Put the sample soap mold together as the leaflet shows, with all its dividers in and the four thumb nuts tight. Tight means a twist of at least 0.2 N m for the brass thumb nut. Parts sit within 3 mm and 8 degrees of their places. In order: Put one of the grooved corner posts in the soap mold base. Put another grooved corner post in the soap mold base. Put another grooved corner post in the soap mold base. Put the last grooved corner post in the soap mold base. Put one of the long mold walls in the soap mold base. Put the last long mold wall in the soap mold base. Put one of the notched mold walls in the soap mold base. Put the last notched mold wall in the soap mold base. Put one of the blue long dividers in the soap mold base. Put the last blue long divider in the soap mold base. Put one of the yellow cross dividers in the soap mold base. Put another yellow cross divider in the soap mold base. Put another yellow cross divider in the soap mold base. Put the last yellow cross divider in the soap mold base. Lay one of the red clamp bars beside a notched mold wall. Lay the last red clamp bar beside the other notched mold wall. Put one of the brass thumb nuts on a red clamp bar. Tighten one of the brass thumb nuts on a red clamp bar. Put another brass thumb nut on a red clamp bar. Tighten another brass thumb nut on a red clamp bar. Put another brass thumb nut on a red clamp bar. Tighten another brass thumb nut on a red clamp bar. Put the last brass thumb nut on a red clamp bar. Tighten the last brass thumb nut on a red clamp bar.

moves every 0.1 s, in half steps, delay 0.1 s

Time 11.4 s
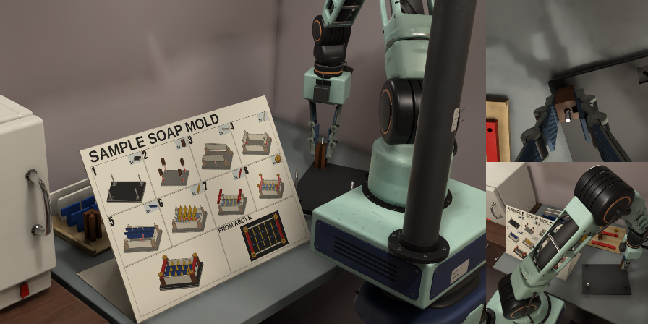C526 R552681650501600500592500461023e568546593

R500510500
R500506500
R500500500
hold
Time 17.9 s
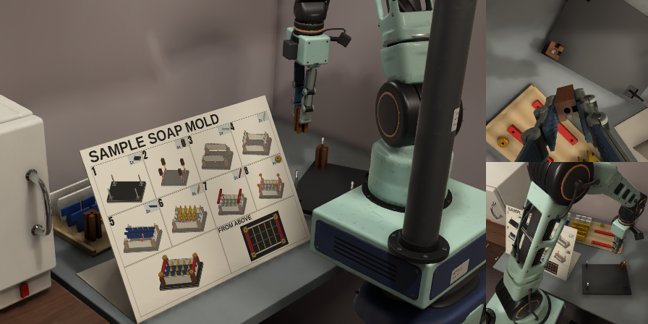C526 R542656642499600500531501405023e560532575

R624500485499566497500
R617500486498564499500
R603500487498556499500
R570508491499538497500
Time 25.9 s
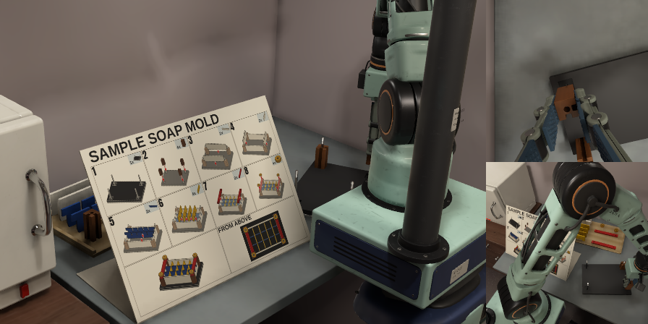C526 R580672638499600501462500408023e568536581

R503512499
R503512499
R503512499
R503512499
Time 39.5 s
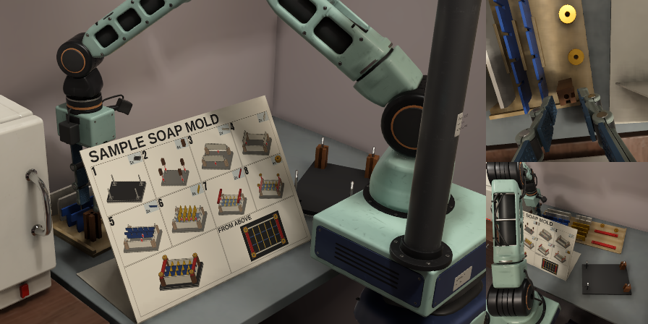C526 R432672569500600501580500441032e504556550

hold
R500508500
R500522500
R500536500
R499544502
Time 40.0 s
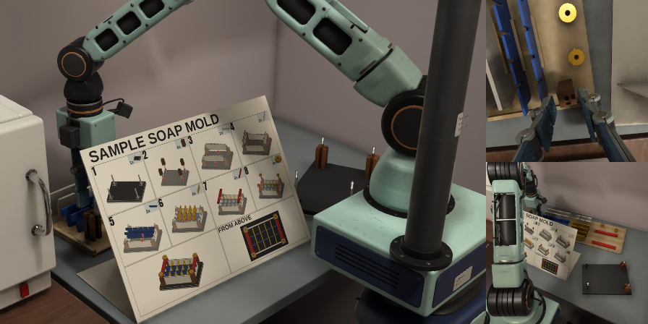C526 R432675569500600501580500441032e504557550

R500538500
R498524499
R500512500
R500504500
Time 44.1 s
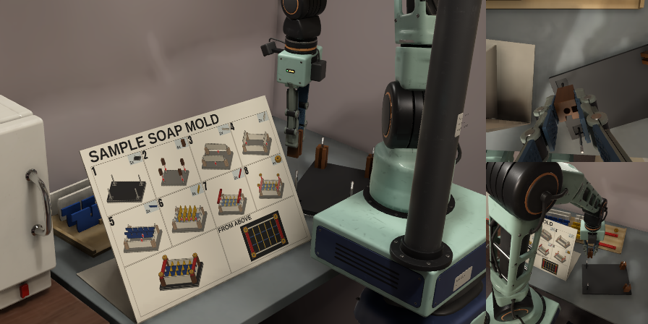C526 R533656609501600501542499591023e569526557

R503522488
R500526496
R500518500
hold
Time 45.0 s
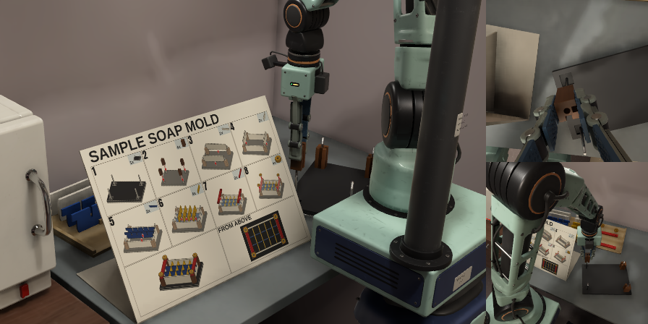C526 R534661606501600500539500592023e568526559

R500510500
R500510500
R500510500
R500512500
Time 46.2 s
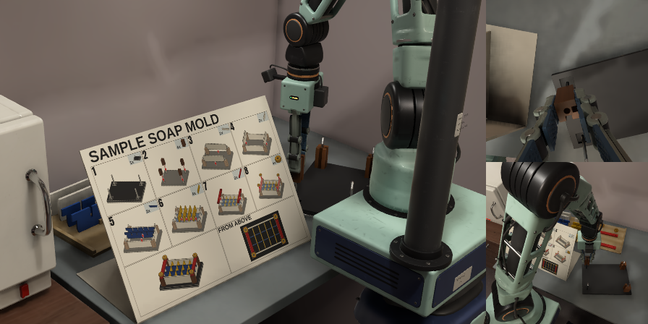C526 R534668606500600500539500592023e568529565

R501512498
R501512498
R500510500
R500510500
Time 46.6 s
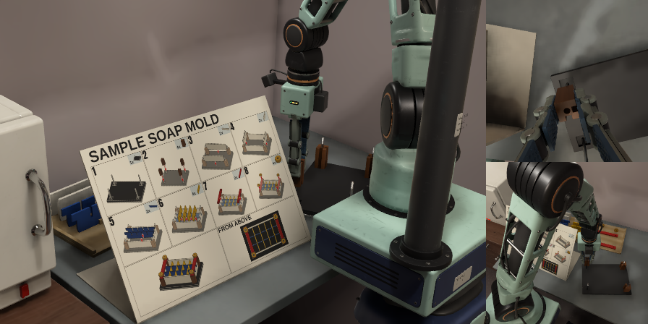C526 R534671606500600500539500592023e567530567

R500512500
R500512500
R500510500
R500510500
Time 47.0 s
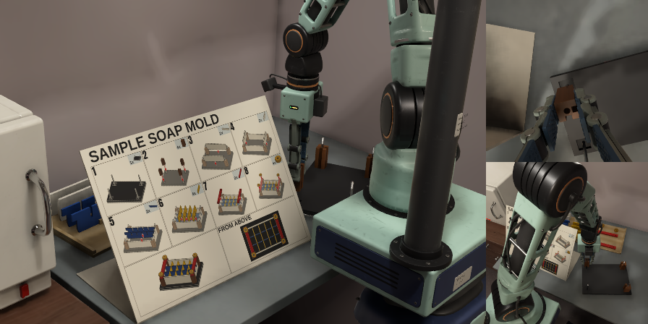C526 R534673606500600500539500592023e566531569

R500512500
R500512500
R500510500
R500510500
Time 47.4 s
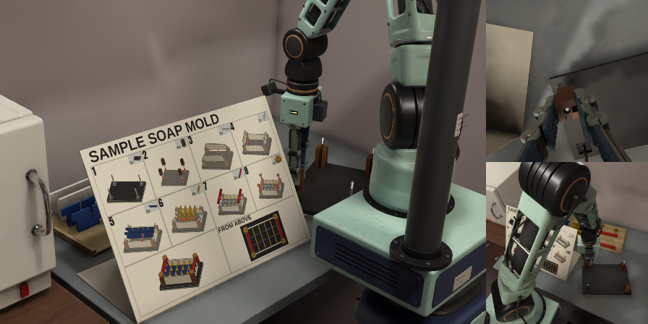C526 R534676606500600500539500592023e565532570

R500512500
R500512500
R500510500
R500510500
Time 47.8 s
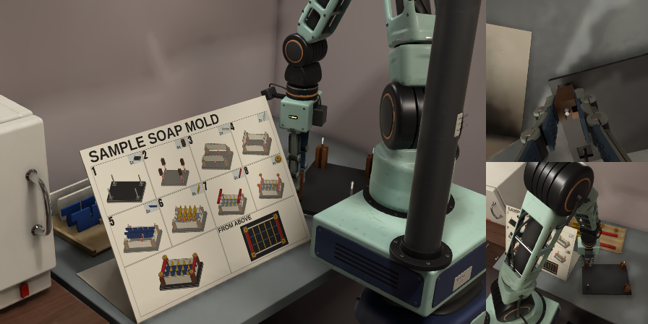C526 R534678606500600500539500592023e564533572

R500510500
R500512500
R500512500
R500510500
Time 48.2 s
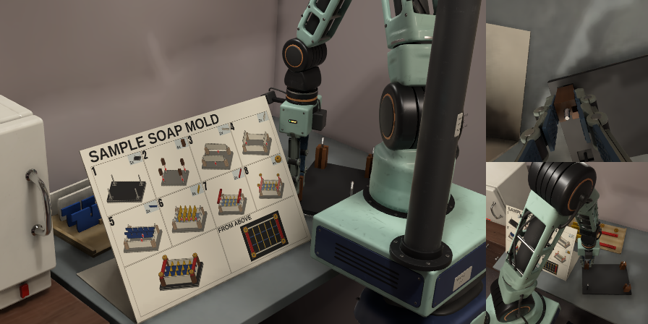C526 R534681606500600500539500592023e563535574

R500500500
hold
hold
hold
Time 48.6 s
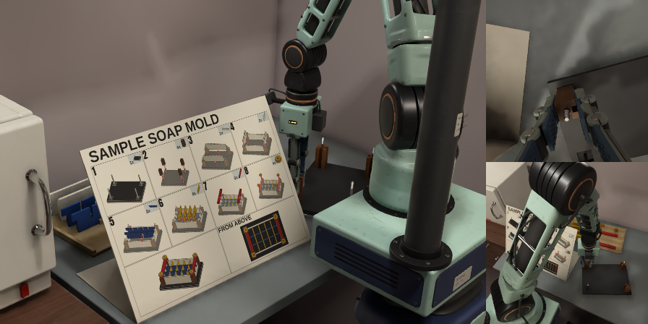C526 R534681606500600500539500592023e563535574

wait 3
R500498500
R500500500500498500500
R499504502
R499510502
R500500500
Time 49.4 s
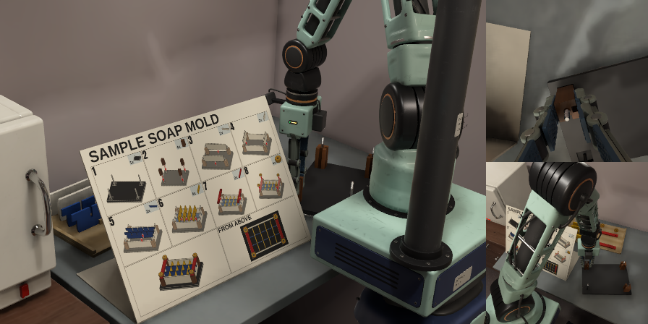C526 R534681606500600500538500593023e563535574

hold
hold
hold
hold
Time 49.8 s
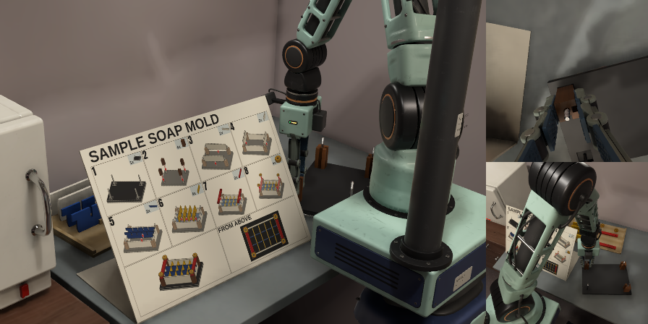C526 R534681606500600500538500593023e563535574

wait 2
R499498502
R499498502500502500500
R500502500
R500508500
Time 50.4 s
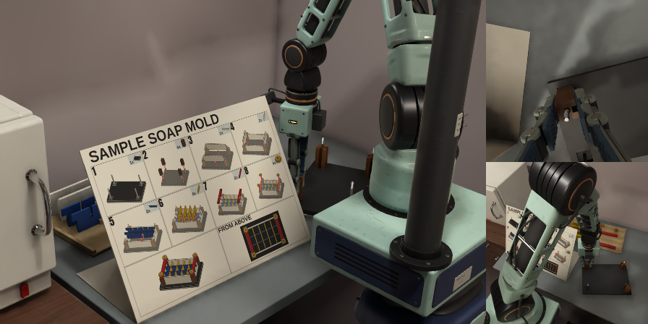C526 R533681606500600500538500592023e563535574

R500512500
R500512500
R500508500
R500500500
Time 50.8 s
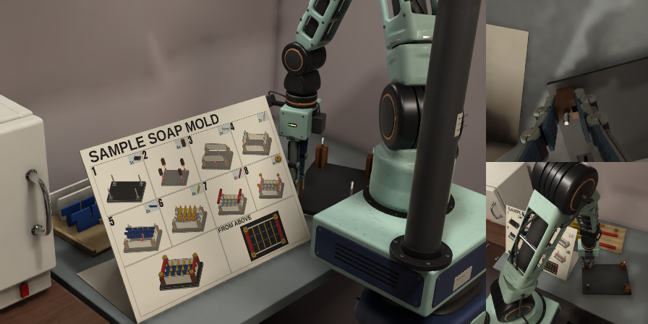C526 R533682606500600500539500592023e563535575

hold
hold
hold
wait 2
R500500500500500500515
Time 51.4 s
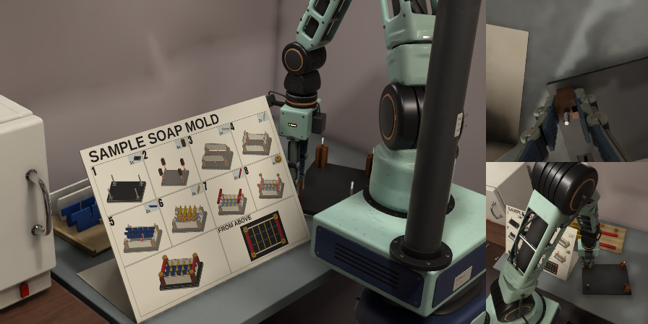C526 R533682606500600500539500592023e563535575

R500500500500500500510
hold
hold
R500496500
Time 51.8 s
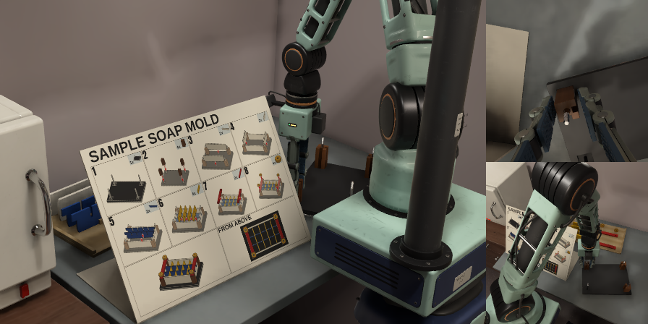C526 R533682606500600500539500592033e563535575

R500480500
R500460500
R500438500
R499430502500498500508
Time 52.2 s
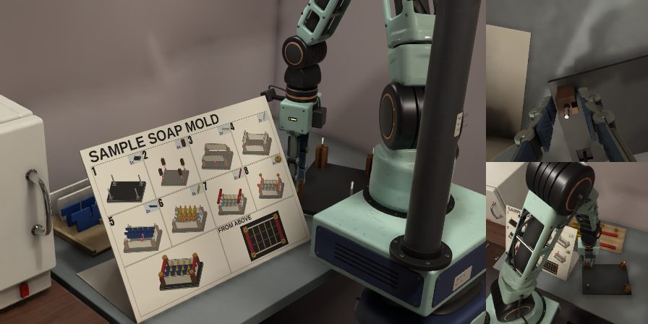C526 R533678606500600500539500592033e564533572

R498444508
R497470521498494499500
R491488551498484499500
R480498575500474500500
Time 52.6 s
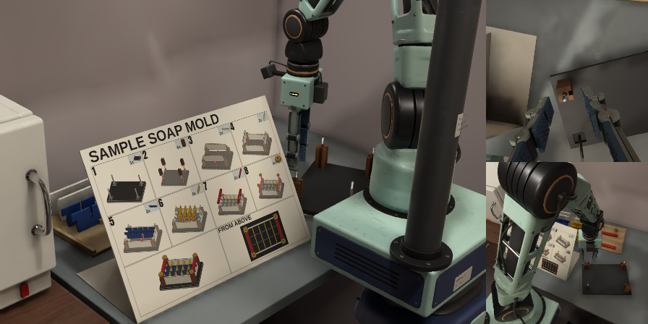C526 R533666608500600500536500593041e568528564

R459502591500468500500
R433502586500464500500
R405500553500462500500
R387500515502460501500
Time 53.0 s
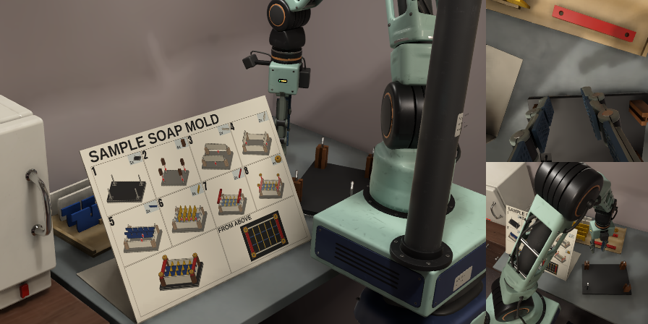C526 R524666626500600499514501599041e566537577

R381500484504460502500
R383500463502462501500
R390500448502462501500
R394500439502462501500e453516502
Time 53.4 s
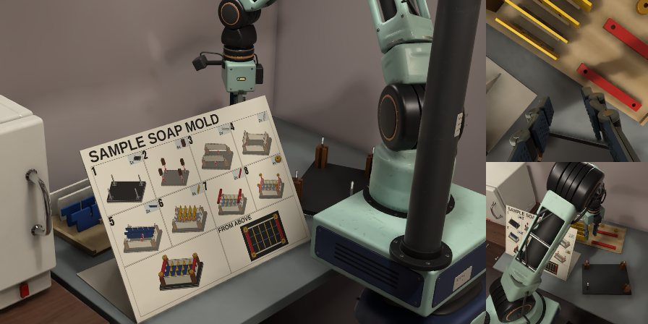C526 R499665625500600500484501599041e555543583

R398500435501462503500e453516500
R401504434499462502500e446518497
R406516432500464500500e442526497
R419528438502468501500
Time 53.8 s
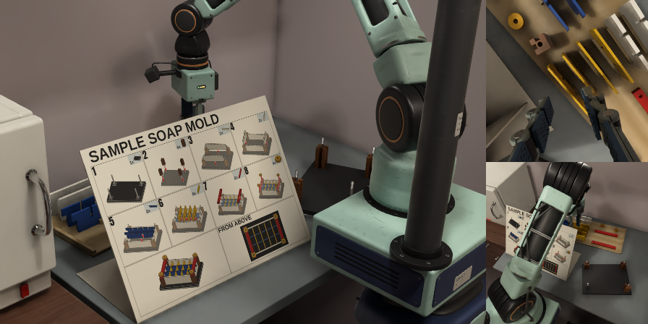C526 R476666610500600500456500590041e543547583

R443530456501478503500
R466526473499486502500
R487514490
hold
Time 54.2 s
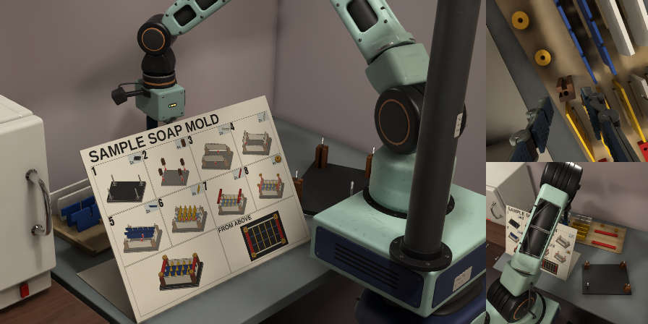C526 R463672600500600500440500580041e533553582

hold
hold
R500510500
R500522500500502500500
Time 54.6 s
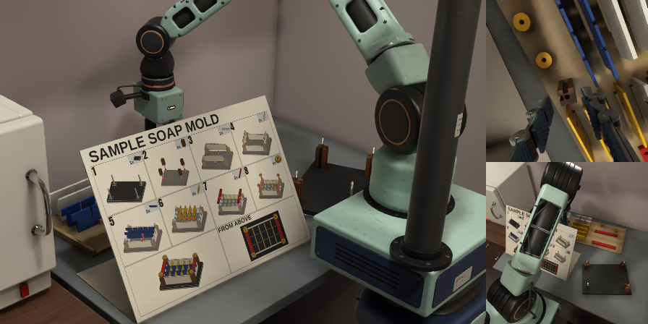C526 R462672600500600500440500580041e533553583

R500536500
R500544500
R502540501
R500526500
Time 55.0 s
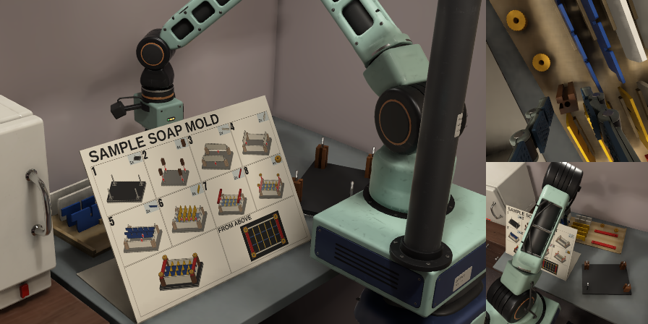C526 R462680599500600500440500580041e530556584

R500512500
hold
hold
R500500500500500500471
R500500500
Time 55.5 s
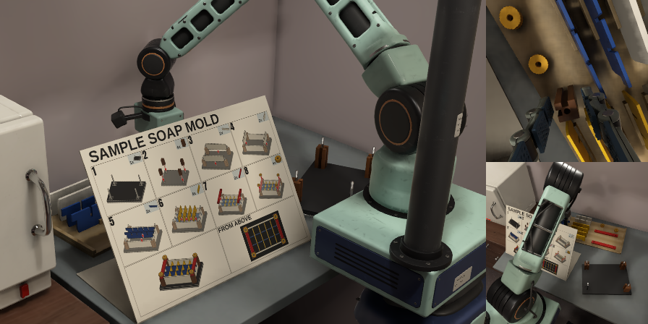C526 R462683600500600500440500580041e529558585

hold
hold
hold
hold
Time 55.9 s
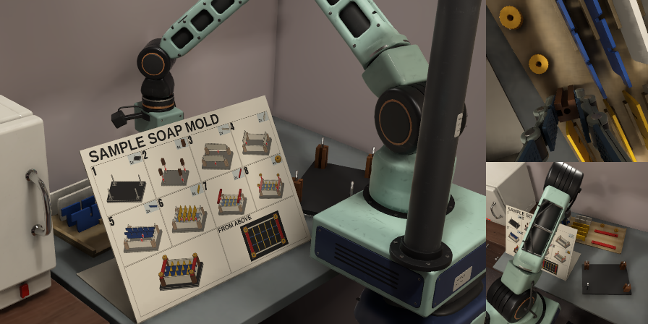C526 R462683600500600500440500580023e529558585

hold
hold
R500482500
R500462500
R500436500
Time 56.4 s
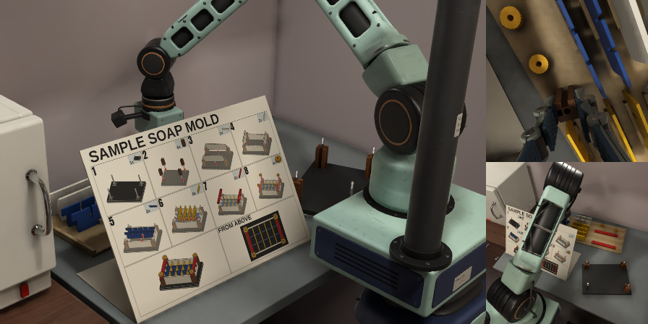C526 R462682600500600500440500580023e529557584

R501416503
R509408513500510500500
R523416526498522499500
R545440550498540499500
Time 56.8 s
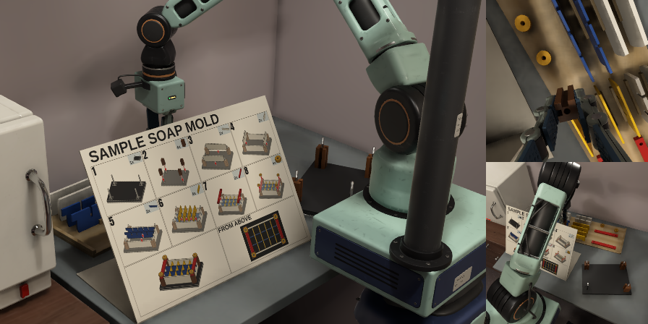C526 R463665601500600501443499582023e535549580

R564466572498556499500e543480502
R582486580500566500500e545486508
R592496583500572500500
R600500574500574500500
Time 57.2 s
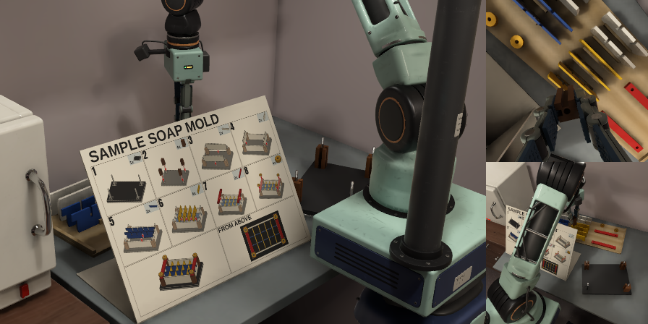C526 R476655615500600500479500598023e545543580

R605500564501574498500
R610502552501574498500
R616500535501572498500
R620500512501574498500
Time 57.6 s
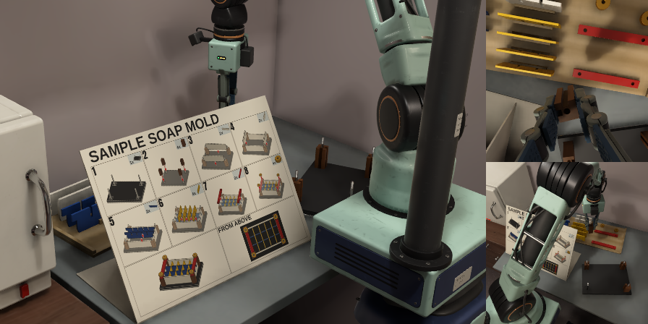C526 R499656629499600500535500594023e554539578

R619500492501574498500
R617500471499574497500
R613498452498572499500
R604498434500572500500
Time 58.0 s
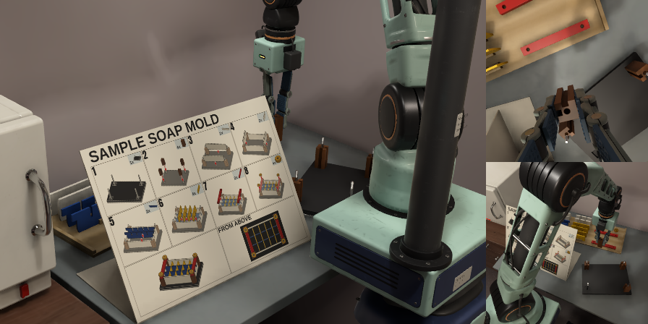C526 R526656629500600501580500560023e563532569

R598500422499574497500
R589500414499574497500
R580500409498572499500
R568500411498566499500
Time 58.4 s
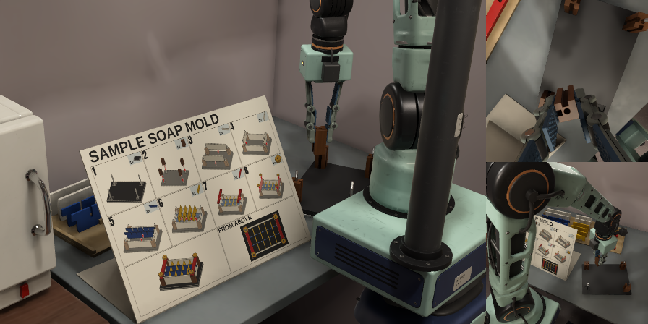C526 R548656613500600502600500507023e568524553

R557502421498558499500
R536508446496540498500
R519516469496520498500
R507524490498508499500
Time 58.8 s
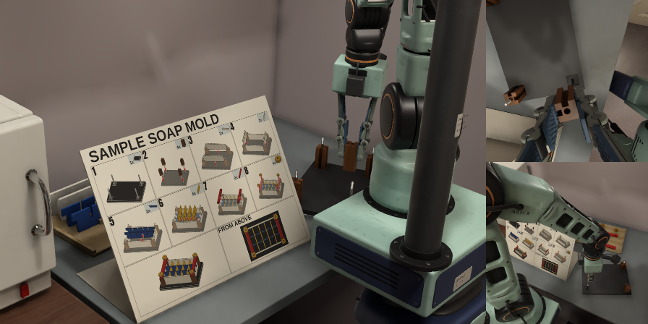C526 R560656596500600501594501465023e570520538

R503526499
R500516500
hold
hold
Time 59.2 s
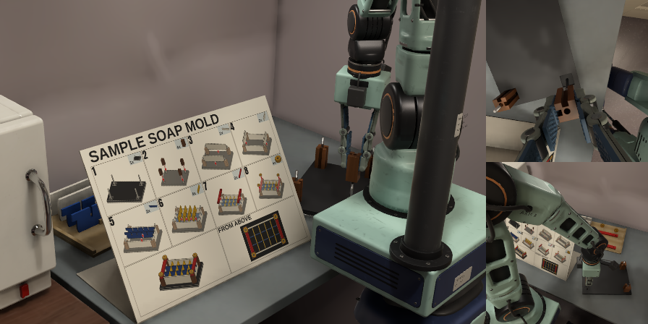C526 R561661595500600500592500461023e570521542

hold
hold
R502502501
R502504501
R502508501
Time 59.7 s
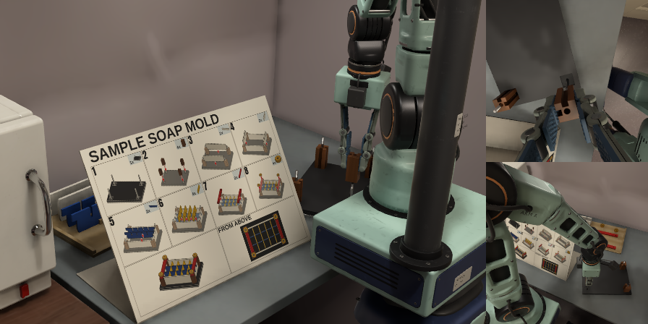C526 R561661595500600501592500462023e570521542

R500510500
R500512500
R500512500
R500510500
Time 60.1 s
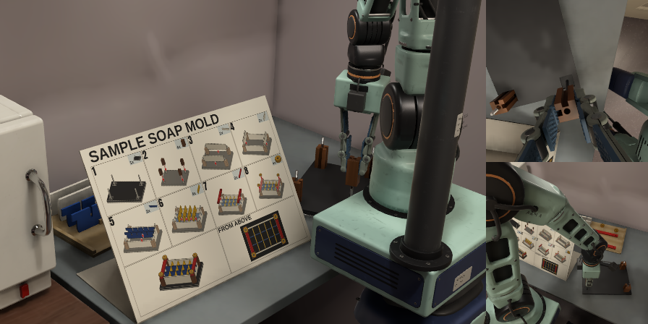C526 R562664595500600500592500462023e570522545

R500510500
R500512500
R500512500
R500510500
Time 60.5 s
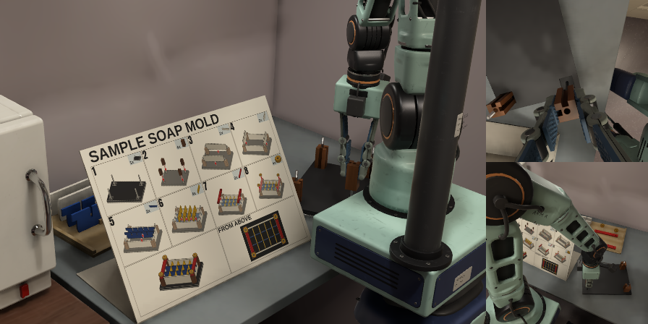C526 R562666595500600500592500462023e570522547

R500500500
hold
hold
hold
hold
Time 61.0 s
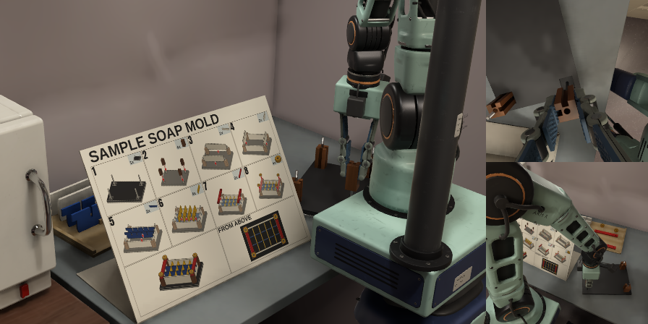C526 R562666595500600501592500462023e570522548

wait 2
R498498499
hold
R499504497
R500510500
R500512500
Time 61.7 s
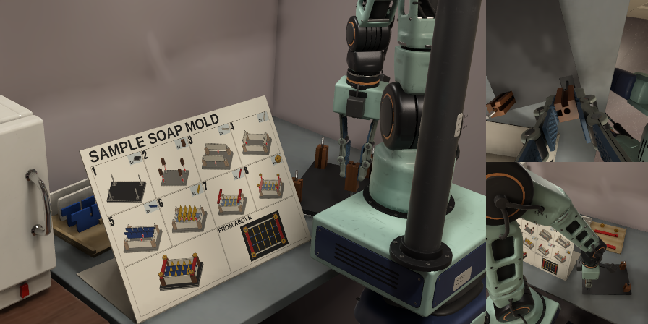C526 R561667594500600501592500462023e570522548

R500512500
R500510500
R500510500
R500512500
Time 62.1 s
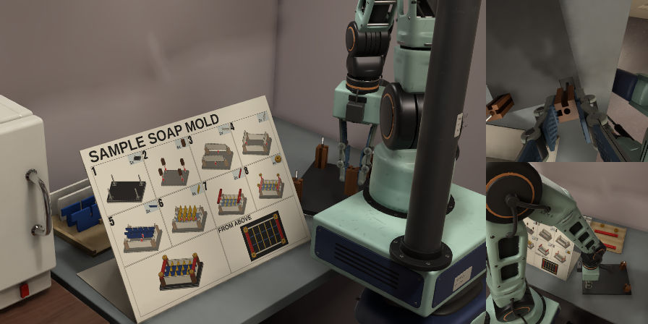C526 R561669595500600501592500462023e569523551

R500512500
R500512500
R500510500
R500510500
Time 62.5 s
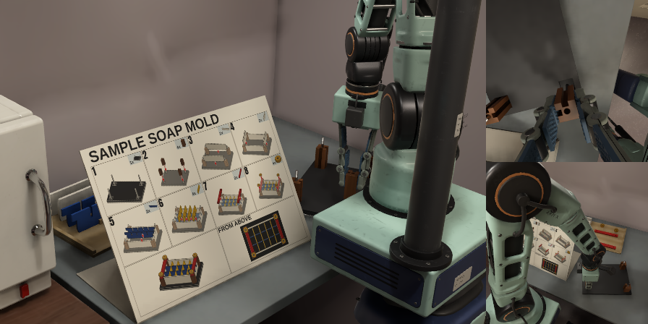C526 R561672595500600500592500462023e569524554

R500512500
R500512500
R500510500
R500510500
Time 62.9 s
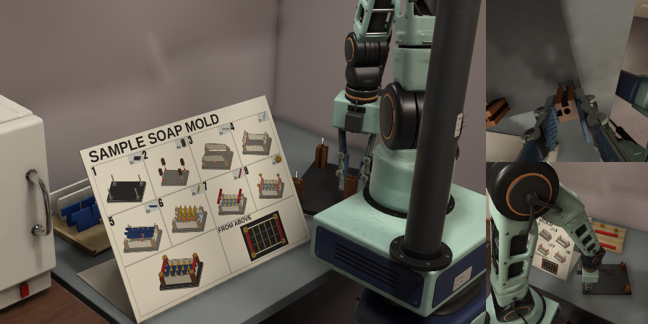C526 R561674595500600500592500462023e569525556

R500512500
R500512500
R500510500
R500510500
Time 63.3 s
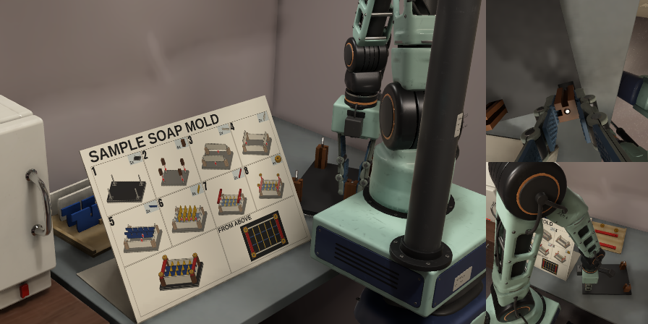C526 R561677595500600500592500462023e568526559

R500510500
R500512500
R500512500
R500510500
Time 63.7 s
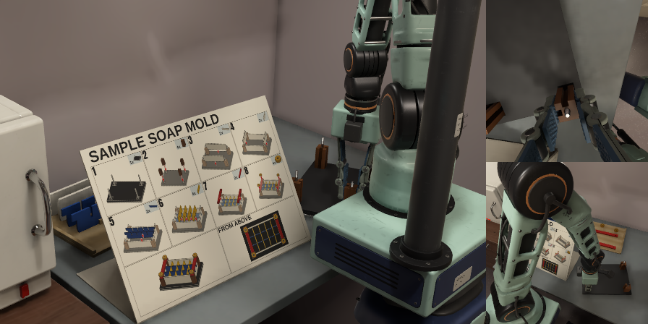C526 R561679595500600500592500462023e568528562

R500510500
R500512500
R500512500
R500510500
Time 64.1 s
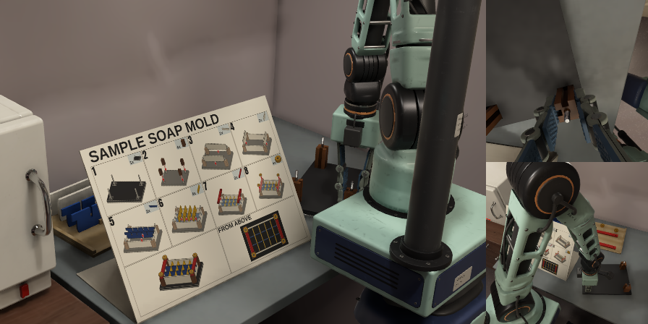C526 R561682595500600500592500462023e567529565

R500506500
R500500500
hold
hold
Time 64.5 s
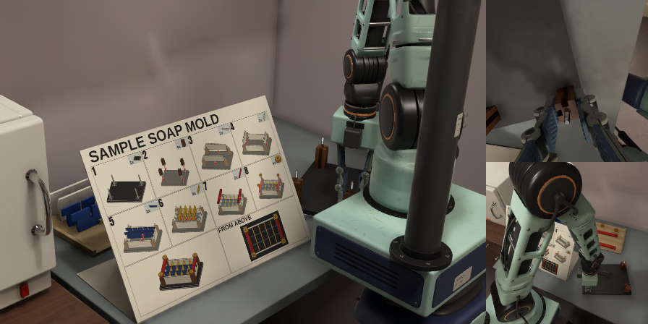C526 R561682595500600501592500462023e567529566

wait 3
R500500500500500500514
R500500500500500500510
hold
hold
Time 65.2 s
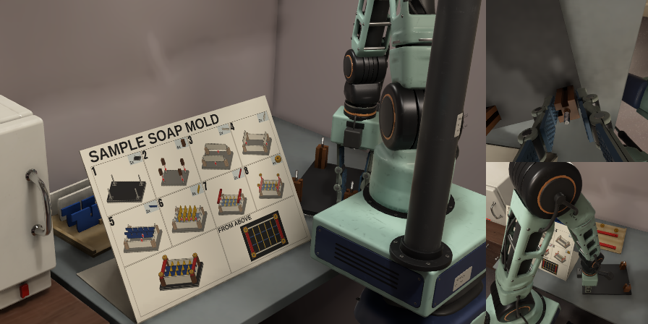C526 R561682594500600501592500462033e567529566

R500492500
R500476500
R500456500
R500434500
